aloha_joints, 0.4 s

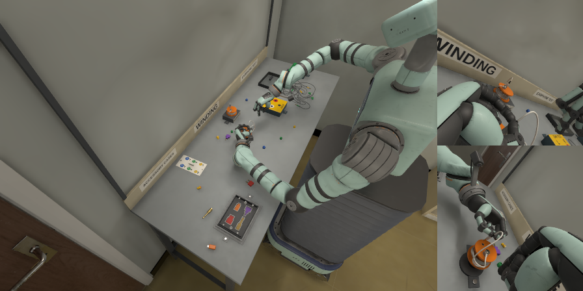R joints 58 56 -72 108 63 -32 32, 469 -74 115, 8 24 -97, 61 76 24, 0, tips 18 37 68, 15 39 104, 5 37 63. L joints 19 10 -16 79 108 -50 20, 486 4 90, -15 -98 -10, -99 14 7, 0, tips 15 -32 90, 16 -44 91, 6 -37 57. Torso joints 297. Base. Camera 164 737 906, 36 -52 -77, -85 -53 -3
[0.332, 0.183, -0.285, 1.375, 1.877, -0.865, 0.343, 0.00, 0.015, -0.032, 0.090, 0.016, -0.044, 0.091, 0.006, -0.037, 0.057, 1.007, 0.979, -1.252, 1.889, 1.100, -0.551, 0.567, 0.00, 0.018, 0.037, 0.068, 0.015, 0.039, 0.104, 0.005, 0.037, 0.063, 0.297, 0.000, 0.000, 0.000]

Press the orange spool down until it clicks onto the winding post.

[0.332, 0.183, -0.285, 1.375, 1.878, -0.865, 0.343, 0.00, 0.015, -0.033, 0.089, 0.017, -0.041, 0.089, 0.005, -0.037, 0.056, 0.696, 0.855, -0.998, 2.038, 0.592, -0.905, 1.057, 0.00, 0.019, 0.038, 0.068, 0.014, 0.039, 0.104, 0.005, 0.037, 0.063, 0.297, 0.000, 0.000, 0.000]
